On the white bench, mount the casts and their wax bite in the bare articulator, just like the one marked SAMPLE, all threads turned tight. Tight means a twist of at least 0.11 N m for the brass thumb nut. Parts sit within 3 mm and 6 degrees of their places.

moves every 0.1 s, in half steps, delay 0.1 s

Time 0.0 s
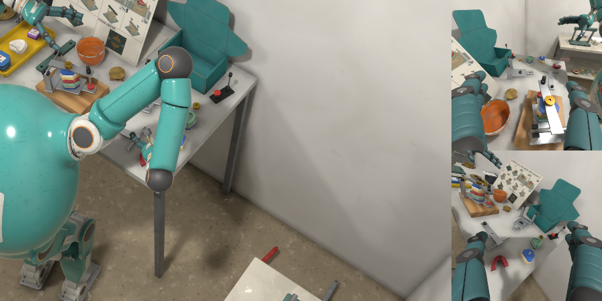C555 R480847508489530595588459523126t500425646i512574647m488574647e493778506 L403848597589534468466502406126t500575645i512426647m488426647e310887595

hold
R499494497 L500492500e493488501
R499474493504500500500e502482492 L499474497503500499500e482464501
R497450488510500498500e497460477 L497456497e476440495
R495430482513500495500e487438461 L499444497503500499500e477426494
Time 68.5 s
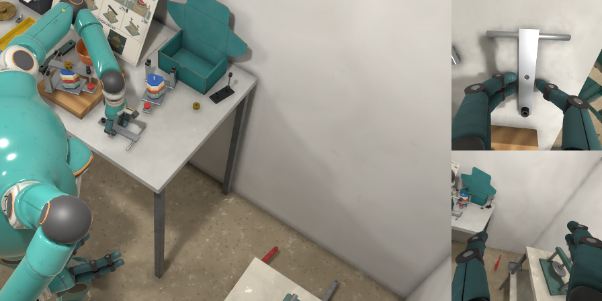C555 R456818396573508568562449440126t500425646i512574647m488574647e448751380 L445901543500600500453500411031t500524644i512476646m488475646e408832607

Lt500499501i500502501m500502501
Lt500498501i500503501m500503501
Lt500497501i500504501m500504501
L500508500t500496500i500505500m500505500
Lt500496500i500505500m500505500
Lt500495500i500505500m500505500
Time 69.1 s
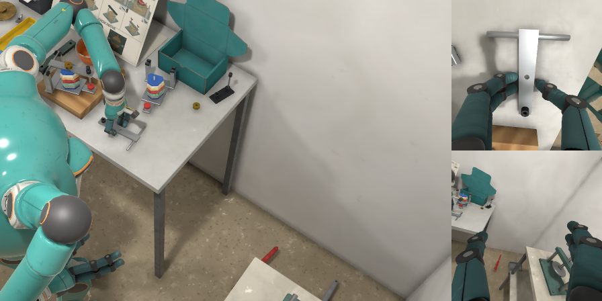C555 R456818396573508568562449440126t500425646i512574647m488574647e448751380 L445901543500600500453500412027t500523645i512479647m488478647e409832607

Li500505500m500505500
Lt500495500i500505500m500505500
Lt500496499i500503499m500503499
Lt500487495i500510496m500509496
Lt500479491i500516494m500515494
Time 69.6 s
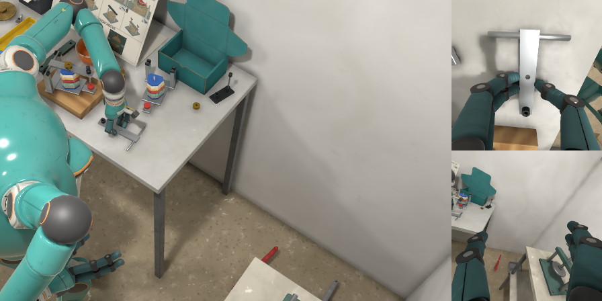C555 R456818396573508568562449440126t500425646i512574647m488574647e448751380 L445901543500600499453499412022t500521646i512481647m488481647e409832607

Lt500477489i500518493m500517493
hold
L501504503
L499502502t500479491
L499500502
L499498502
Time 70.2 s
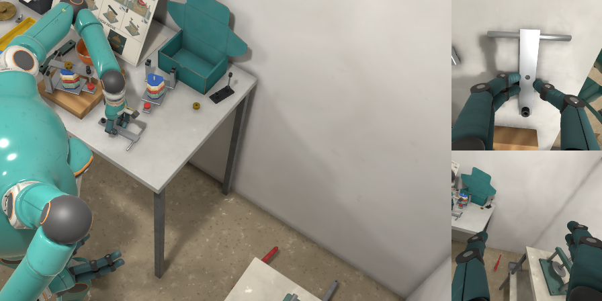C555 R456818396573508568562449440126t500425646i512574647m488574647e448751380 L445901543500600500453500411019t500519644i512482646m488483646e409832607

L500494500
L500492500t500485494i500514495m500513496
L500486500
L500476500t500486494m500510496
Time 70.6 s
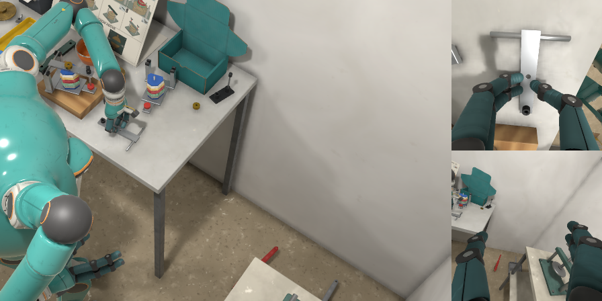C555 R456818396573508568561449440126t500425646i512574647m488574647e448751380 L445900543500600500453500411010t500514643i512487645m488487645e409830607

L500474500
L500476500t500485493i500512495m500511495
L500486500t500484492m500512495
hold
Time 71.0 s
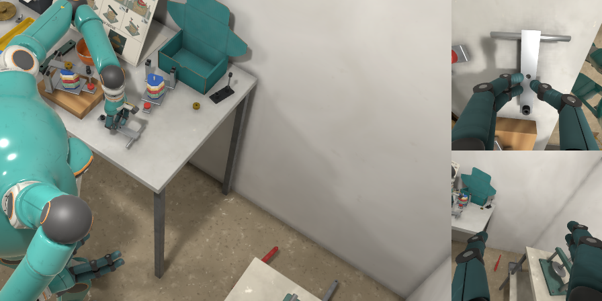C555 R456818396573508568561448440126t500425646i512574647m488574647e448751380 L445895543500600500453500411009t500514643i512487645m488487645e409828607

hold
L521476497500484500500
L543452498500468500500
L550440506499456497500
